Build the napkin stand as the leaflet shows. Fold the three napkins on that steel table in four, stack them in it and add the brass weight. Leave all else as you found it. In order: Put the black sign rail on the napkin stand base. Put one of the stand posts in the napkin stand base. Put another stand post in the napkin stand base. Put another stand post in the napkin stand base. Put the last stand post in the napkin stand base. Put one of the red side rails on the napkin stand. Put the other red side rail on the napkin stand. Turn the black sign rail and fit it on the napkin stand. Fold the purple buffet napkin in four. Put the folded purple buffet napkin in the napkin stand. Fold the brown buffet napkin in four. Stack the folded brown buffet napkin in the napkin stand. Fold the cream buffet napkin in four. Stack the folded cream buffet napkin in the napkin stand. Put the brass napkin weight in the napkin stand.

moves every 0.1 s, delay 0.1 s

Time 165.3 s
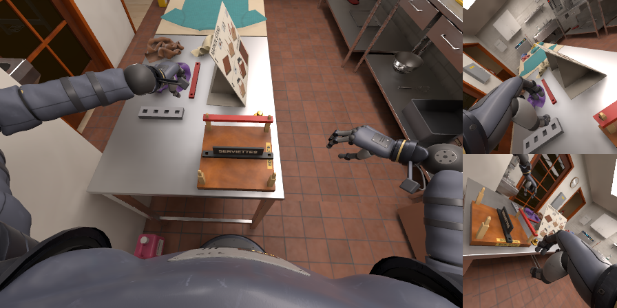C560 R581631326469591528433458561034t515522625i524571626m506572625r490540566l479539560e603621226 L452622387505595531484531406042t515482624i524425626m506424625r490460566l479461560e383568300 E505560

Lt504498500i500495500m500499500
Lt529483498i501478498m500488502r500501505l500500501
Lt549462485i502458491m500466501r498491535l500500513
Lt547443468i503445478m499443491r494449554l492477540
Lt519436456i501459477m498442479r493405531l483435536
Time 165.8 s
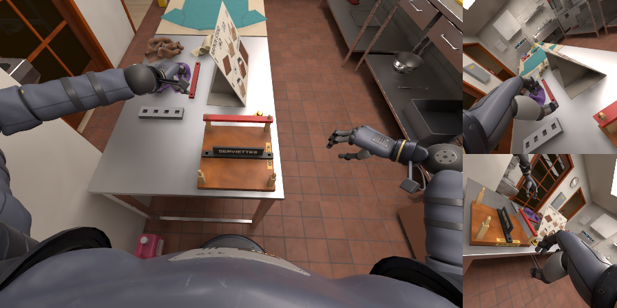C560 R581631326469591528433458561034t515522625i524571626m506572625r490540566l479539560e603621226 L452622387505595530484531406046t555458618i525392621m506401628r490459589l479462569e383568300 E505560

Lt489447461i500479485m498462480r495412500l481423513
Lt484470478i500492492m499484488r499450482l488440486
Lt494491491i499500501m500497497l497479488
Lt499506505i494522517m500522514r500506504l500494494
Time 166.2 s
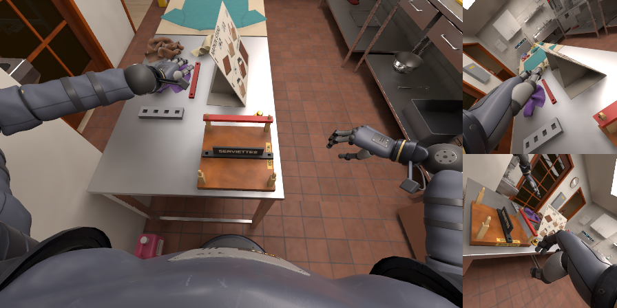C560 R581631326469591528433458561034t515522625i524571626m506572625r490540566l479539560e603621226 L452622387505595530484531406026t558397574i526360601m504352607r483363605l460382591e383568300 E505560

Lt495522513i490556528m499570515r502546516l502518510
Lt484535514i493578520m501596482r505587495l510559509
Lt472544503i498567506m502576454r506583458l516576482
Lt473537494i500538497m502534455r505548451l514556460
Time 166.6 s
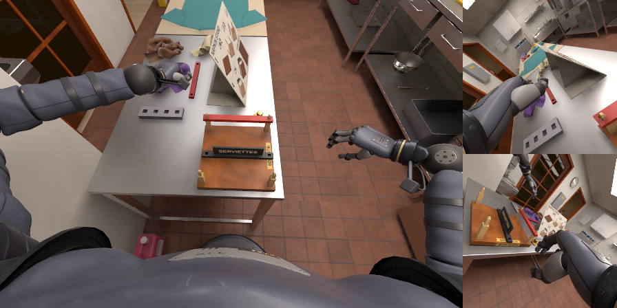C560 R581631326469591528433458561034t515522625i524571626m506572625r490540566l479539560e603621226 L452622387505595530484531406000t547424588i516426629m504440609r486433613l467423603e383568300 E505560

Lt481524495i501516496
Lt491510497m501501493l503502483
Lt496503499i500502500r500500494l501500495
R500502500 L500502500t497502498i500502500
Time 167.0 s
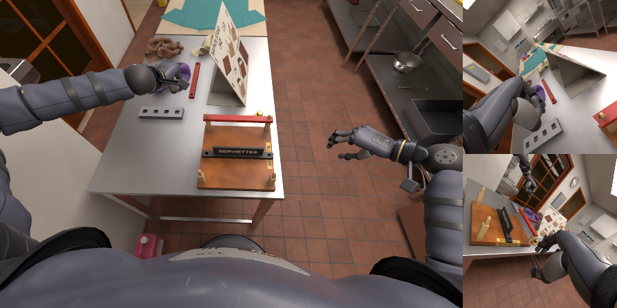C560 R581631326469591528433458561034t515522625i524571626m506572625r490540566l479539560e603621226 L452622387505595530484531406000t524454582i518452625m506457576r490461571l478461562e383568300 E505560

R500507500e499508500 L500507500i500501500l500500499e500506500
R500515500e500516500 L500515500e500514500
R500522500e500521500 L500522500e500521500
R500527500e498522499 L500526501e500524500
